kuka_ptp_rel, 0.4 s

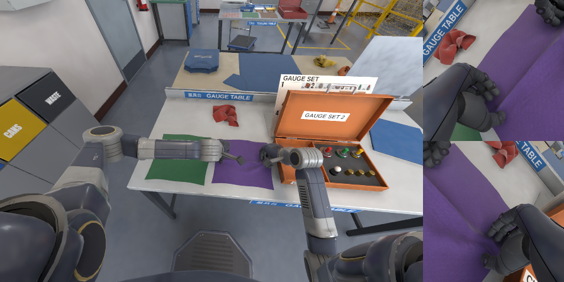R joints 67 19 -68 107 25 -76 -8, 469 -206 15, 1 0 -100, 96 30 1, 29, tips 14 22 124, 21 67 126, 4 66 125, -13 65 122, -28 67 109. L joints 22 68 -103 97 30 -65 72, 470 -15 16, 0 0 -100, -95 32 0, 26, tips 15 -25 125, 21 -66 126, 4 -65 125, -12 -66 122, -28 -68 109. Torso joints 551. Base. Head 5 52. Camera 106 7 606, 61 5 -79, 9 -100 0

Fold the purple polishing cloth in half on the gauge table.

R: GRIP(14.3)
R: SET_thumb({thumb_x 0.4, thumb_y 5.5, thumb_z 0.1})
R: SET_index({index_x -0.6, index_y -7.0, index_z -0.5})
R: SET_middle({middle_x 0.0, middle_y -5.8, middle_z 0.1})
R: SET_ring({ring_x 0.0, ring_y -7.2, ring_z 0.1})
R: SET_little({little_x -0.2, little_y -6.0, little_z 0.0})
L: PTP_REL {A1 -0.08, A2 0.12, A3 0.16, A4 0.15, A5 0.14, A6 -0.22, A7 0.00}
L: GRIP(7.8)
L: SET_thumb({thumb_x -0.5, thumb_y -6.9, thumb_z -0.9})
L: SET_index({index_x -0.6, index_y 7.5, index_z -0.4})
L: SET_middle({middle_x 0.0, middle_y 6.0, middle_z 0.1})
L: SET_ring({ring_x 0.0, ring_y 6.0, ring_z 0.0})
L: SET_little({little_x -0.2, little_y 7.2, little_z 0.0})
